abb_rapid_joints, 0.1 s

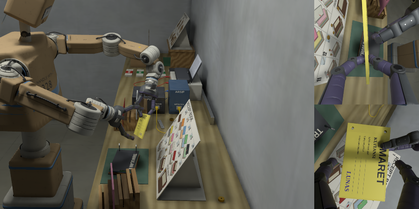R joints 73 18 -104 112 -8 -61 83, 449 33 200, 71 50 -50, 28 45 85, 119, tips 0 -68 146, 0 67 147. L joints 94 10 -110 42 -64 54 144, 477 95 211, -22 -60 -77, -93 -10 34, 0, tips 0 9 145, 0 -7 144. Torso joints 551. Base. Camera 510 -1379 859, 2 93 -37, 100 -1 2
T_ROB_R: MoveAbsJ [72.7,18.2,-104.1,111.7,-7.6,-60.5,83.2], vmax, fine, tool0;
T_ROB_R: g_MoveTo 119.0;
T_ROB_R: Set_thumb [0.0,-68.4,145.7];
T_ROB_R: Set_index [0.0,67.1,147.0];
T_ROB_L: MoveAbsJ [93.6,9.7,-110.2,41.7,-64.1,54.4,144.5], vmax, fine, tool0;
T_ROB_L: g_MoveTo 0.0;
T_ROB_L: Set_thumb [0.0,8.6,144.6];
T_ROB_L: Set_index [0.0,-6.9,144.4];
Set_torso [550.6];
Set_base [0.0,0.0,0.0];

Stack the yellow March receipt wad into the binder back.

T_ROB_R: MoveAbsJ [71.9,17.8,-105.4,108.4,-2.5,-57.7,82.4], vmax, fine, tool0;
T_ROB_R: g_MoveTo 119.5;
T_ROB_R: Set_thumb [0.0,-68.5,146.1];
T_ROB_R: Set_index [0.0,68.0,147.0];
T_ROB_L: Set_thumb [0.0,-20.3,125.7];
T_ROB_L: Set_index [0.0,30.7,117.9];
Set_base [0.1,-0.1,0.0];
